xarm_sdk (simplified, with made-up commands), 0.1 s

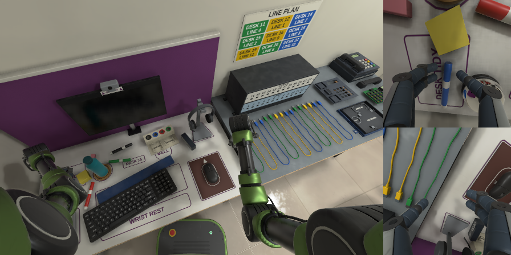R 551 -235 886, 0 -1 -100, -81 59 -1, 72, tips 0 -45 145, 12 44 147, -12 44 147. L 366 633 780, 10 2 -99, -97 -24 -10, 36, tips 0 27 146, 12 -26 147, -12 -26 147. Base. Head 0 57. Camera 103 1 1689, 54 0 -84, 0 -100 0
right.set_servo_cartesian([551.3, -235.3, 885.5, -179.6, -0.3, -126.3])
right.set_gripper_position(487)
right.move_thumb(0.0, -45.2, 145.3)
right.move_index(11.5, 44.4, 146.8)
right.move_middle(-11.5, 43.9, 146.7)
left.set_servo_cartesian([365.5, 633.2, 780.4, -174.0, -0.2, -76.1])
left.set_gripper_position(240)
left.move_thumb(0.0, 26.7, 145.5)
left.move_index(11.5, -25.9, 146.6)
left.move_middle(-11.5, -26.1, 146.6)
base.move(0.0, 0.0, 0.0)
head.move(0.0, 57.1)

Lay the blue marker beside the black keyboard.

right.set_servo_cartesian([551.5, -235.1, 885.5, -179.6, -0.3, -126.3])
right.set_gripper_position(494)
right.move_thumb(0.0, -45.9, 145.3)
right.move_index(11.5, 44.8, 146.8)
right.move_middle(-11.5, 44.3, 146.7)
left.set_servo_cartesian([368.5, 634.9, 765.4, -174.0, -0.1, -76.1])
left.set_gripper_position(180)
left.move_thumb(0.0, 21.8, 145.5)
left.move_index(11.5, -21.0, 146.6)
left.move_middle(-11.5, -21.2, 146.6)
base.move(0.1, 0.0, 0.0)
head.move(0.1, 57.0)
